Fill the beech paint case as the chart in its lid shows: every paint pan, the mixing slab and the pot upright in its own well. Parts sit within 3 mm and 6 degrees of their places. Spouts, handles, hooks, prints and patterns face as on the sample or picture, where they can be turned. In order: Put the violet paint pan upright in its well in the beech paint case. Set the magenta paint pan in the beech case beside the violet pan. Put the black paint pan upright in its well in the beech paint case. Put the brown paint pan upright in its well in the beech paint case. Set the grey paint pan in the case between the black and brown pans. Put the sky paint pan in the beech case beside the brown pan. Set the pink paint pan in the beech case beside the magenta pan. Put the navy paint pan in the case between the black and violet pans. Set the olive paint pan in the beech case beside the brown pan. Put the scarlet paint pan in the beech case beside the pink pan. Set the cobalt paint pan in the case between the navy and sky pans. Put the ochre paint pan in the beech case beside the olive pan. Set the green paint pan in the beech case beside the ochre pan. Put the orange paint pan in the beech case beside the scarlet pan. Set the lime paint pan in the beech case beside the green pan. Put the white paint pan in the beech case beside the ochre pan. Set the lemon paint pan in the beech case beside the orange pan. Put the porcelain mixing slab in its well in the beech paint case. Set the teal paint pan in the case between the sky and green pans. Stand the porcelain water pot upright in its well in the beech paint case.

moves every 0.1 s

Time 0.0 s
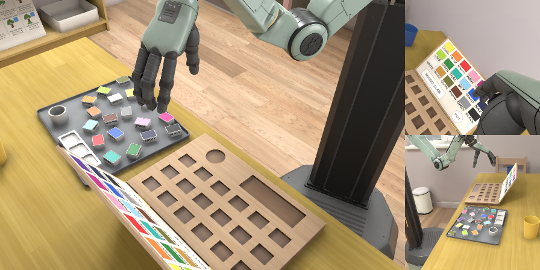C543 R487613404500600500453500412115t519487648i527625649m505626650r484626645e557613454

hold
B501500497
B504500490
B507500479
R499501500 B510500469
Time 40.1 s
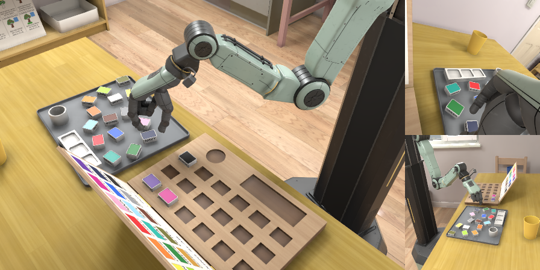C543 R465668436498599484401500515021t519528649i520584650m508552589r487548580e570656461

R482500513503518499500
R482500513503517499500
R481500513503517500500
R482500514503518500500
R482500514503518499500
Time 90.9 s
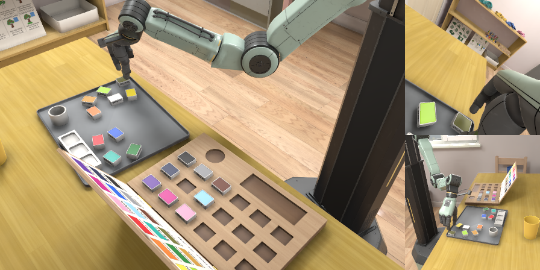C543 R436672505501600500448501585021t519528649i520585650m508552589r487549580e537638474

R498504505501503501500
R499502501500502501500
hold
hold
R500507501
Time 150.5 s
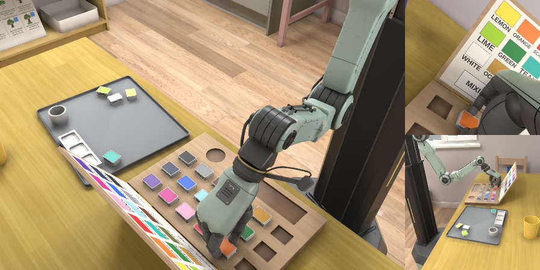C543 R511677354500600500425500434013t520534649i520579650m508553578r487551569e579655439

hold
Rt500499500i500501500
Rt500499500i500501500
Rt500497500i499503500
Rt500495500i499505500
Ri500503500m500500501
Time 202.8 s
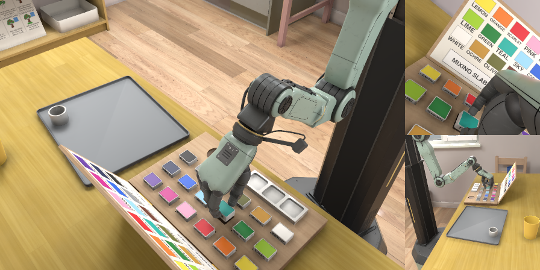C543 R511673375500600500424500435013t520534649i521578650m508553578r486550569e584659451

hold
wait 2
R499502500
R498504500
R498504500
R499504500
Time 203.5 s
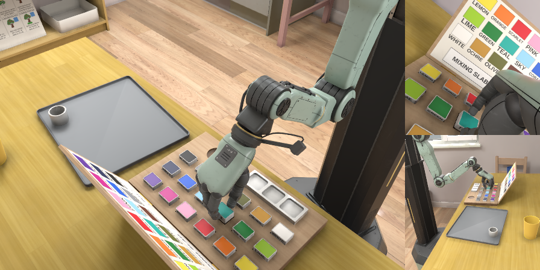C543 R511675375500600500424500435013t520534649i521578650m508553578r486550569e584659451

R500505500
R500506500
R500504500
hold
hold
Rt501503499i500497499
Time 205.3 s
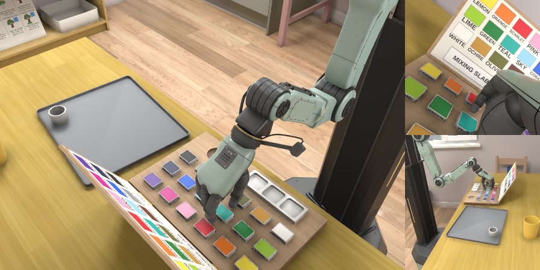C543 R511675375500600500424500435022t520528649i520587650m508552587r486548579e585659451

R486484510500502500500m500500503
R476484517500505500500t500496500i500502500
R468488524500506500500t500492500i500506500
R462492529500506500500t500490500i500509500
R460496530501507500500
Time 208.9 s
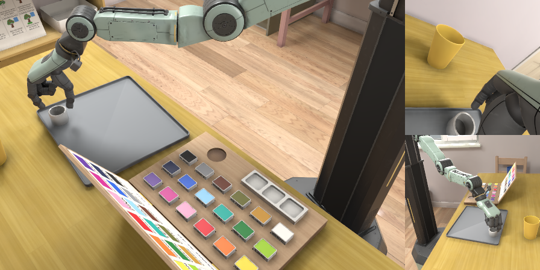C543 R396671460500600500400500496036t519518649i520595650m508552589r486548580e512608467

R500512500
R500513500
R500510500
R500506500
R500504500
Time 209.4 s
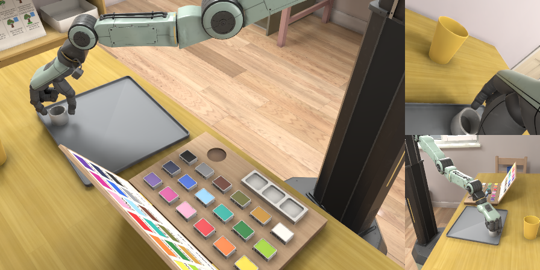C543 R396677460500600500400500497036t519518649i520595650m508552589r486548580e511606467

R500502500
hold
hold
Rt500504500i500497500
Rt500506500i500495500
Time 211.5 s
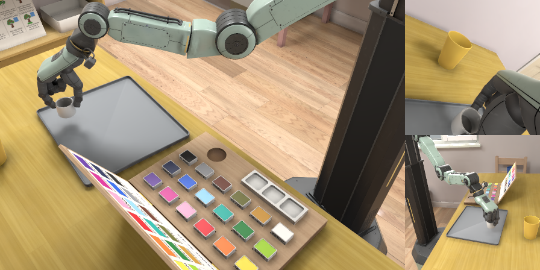C543 R405667457499600500400499490026t520524648i520587650m508553577r486550570e519620467

R533495488500494499500
R538497487500493499500m500501499r500501498
R543499485500493499500
R546500483500492499500
R548501482499491499500
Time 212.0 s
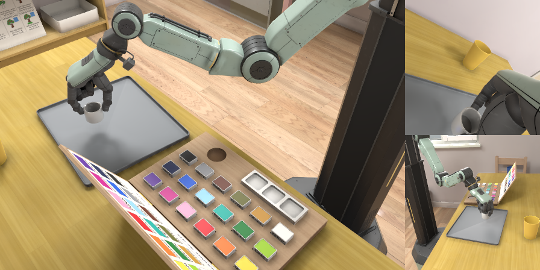C543 R428666449499600500403499477027t520524648i520587650m508554576r486551567e535637465

R549501483499491499500
R549500483500492499500
R549500483500492498500
R549501482500491498500
R548501482500491499500
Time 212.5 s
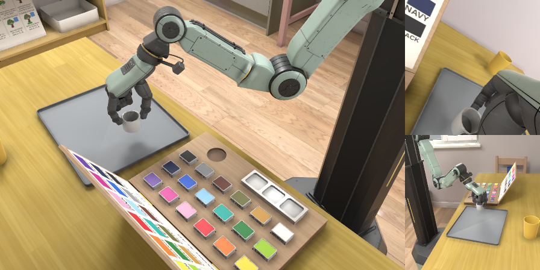C543 R455666440499600500408499462027t520524648i520587650m508554576r486551567e554650464

R548501483500491499500
R549501483500491498500
R549500482500492498500
R549500482500492499500
R548501483499491499500
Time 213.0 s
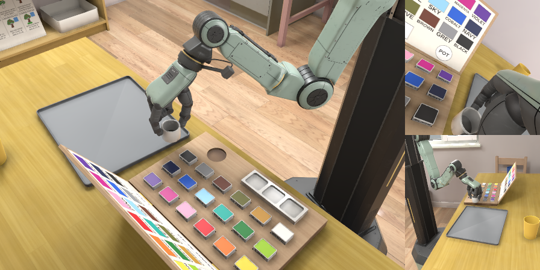C543 R479666432499600501414499449027t520524648i520587650m508554576r486551567e573657463

R548502483499491499500
R547503483500492499500
R546504483500492498500
R540505485500493498500
R529507489500494499500
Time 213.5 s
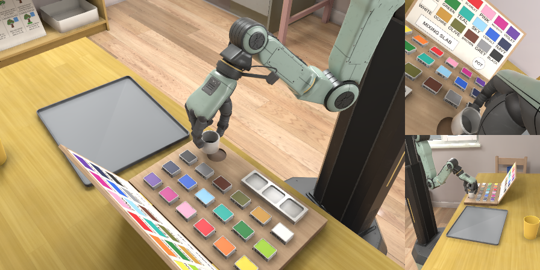C543 R505668423499600501423500436027t520524648i520587650m508554576r486551567e591661465

R518507493
R508506497499498499500
R502504499
hold
hold
hold
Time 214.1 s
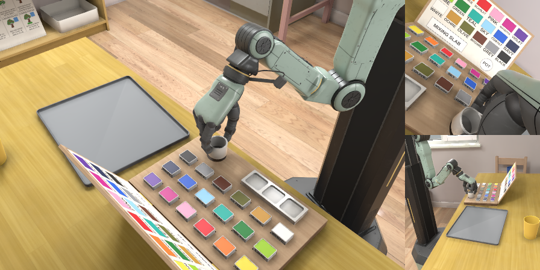C543 R509670421500600500425500434027t520524648i520587650m508554576r486551567e596661466

R500502501
R499504502
R500505501
R500504500
R500505500
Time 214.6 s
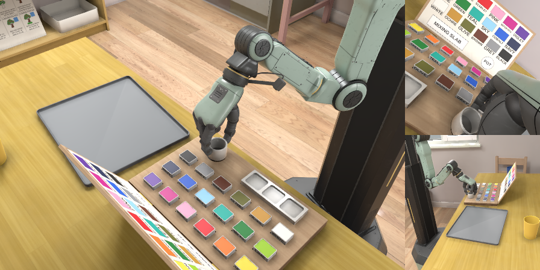C543 R509672422500600500425500434027t520524648i520587650m508554576r486551567e597661467

R500506500
R500504500
hold
R500500500
hold
Rt500508499i501492499
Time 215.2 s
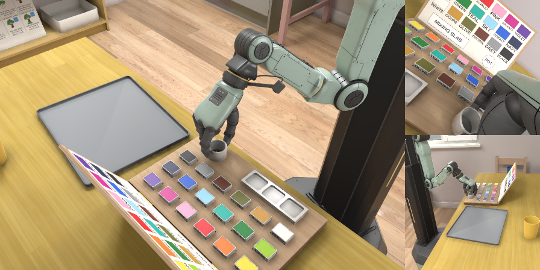C543 R509674422500600500425500434027t520524648i520587650m508554576r486551567e598662467

Rt500503500i500497500
Rt500499500i500501500
hold
Rt500499500i500501500
Rt500499500i500501500
Rt500497500i500503500
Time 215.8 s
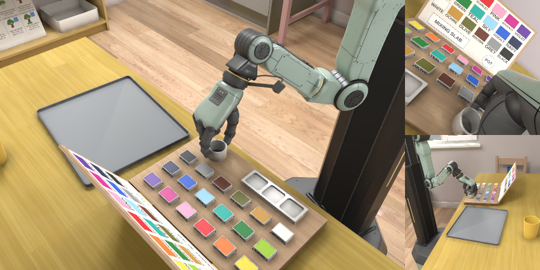C543 R509674422500600500425500434030t519522648i519589650m508554576r486551567e598662467

Rt500495500i500506500m500499504r500499504
Rm500500507r500498507
Rm500500507r500498509
Rm500500507r500499507
Rm500499506r500499505
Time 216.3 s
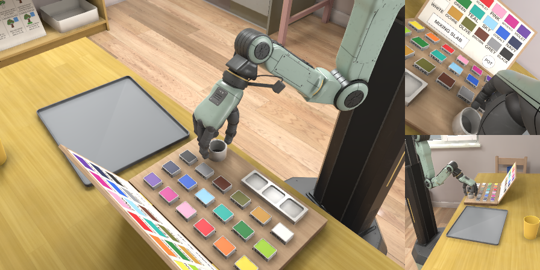C543 R509674422500600500425500434037t519518648i519595650m508553585r486549577e598662467

Rm500499505r500500503
R500495500m500499503r500500502
R499489500500499500500m500500502
R495480500500495500500
R494474502500490500500t500498500i500502500
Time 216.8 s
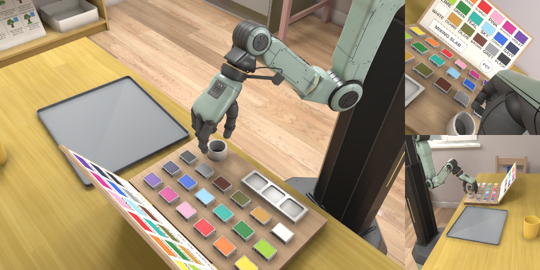C543 R507667422500600500429500430037t519517648i519595650m508553589r486549579e594661466

R504478514500486500500t500496500i500504500
R517485527500485500500
R522493528500488500500
R519498521501491499500
R511500512501494499500
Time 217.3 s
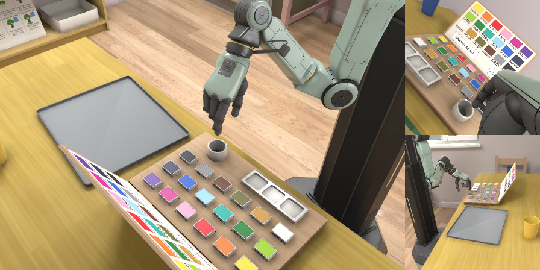C543 R515661433499600500445499417043t519514648i519599650m508553589r486549579e592661467

R505501506
R502501502500499499500
hold
R500500500
hold
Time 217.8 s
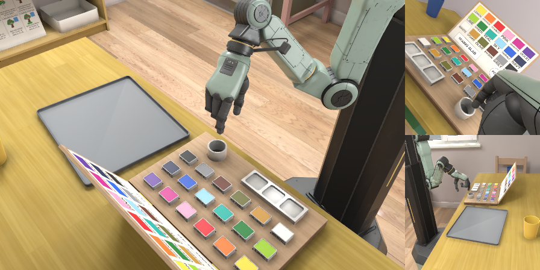C543 R516662434500600500447500415043t519514648i519599650m508553589r486549579e592661467

hold
R500495500e500495500
R500487500e500487500
R500480500e499481500
R500476500e497479500
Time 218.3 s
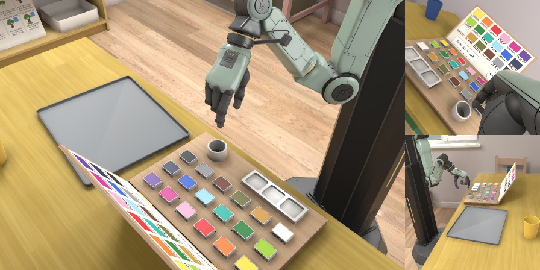C543 R516655434500600500447500415043t519514648i519599650m508553590r486549579e592656467

R500475500e496479500
R500478500e498480500
R500485500e503481500
R500493500e506486500
hold
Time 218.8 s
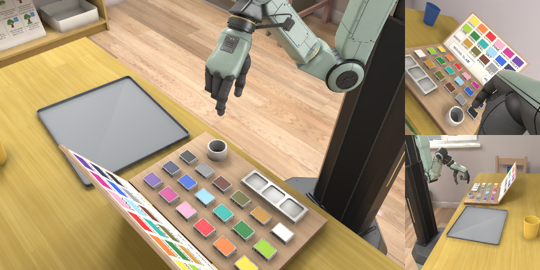C543 R516647434500600500447500415043t519514648i519599650m508553590r486549579e592646467

hold
hold
hold
hold
hold
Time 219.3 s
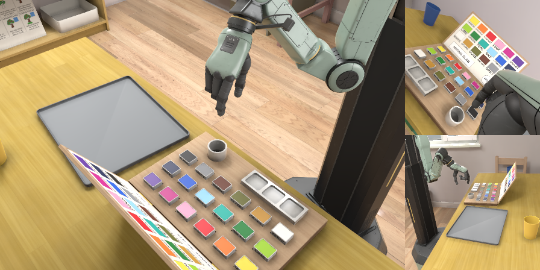C543 R516647434500600500447500415043t519514648i519599650m508553590r486549579e592646467

hold
hold
hold
hold
hold
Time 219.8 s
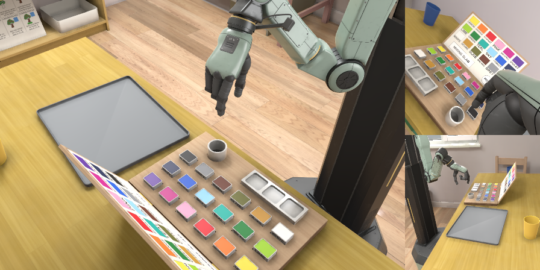C543 R516647434500600500447500415043t519514648i519599650m508553590r486549579e592646467

done
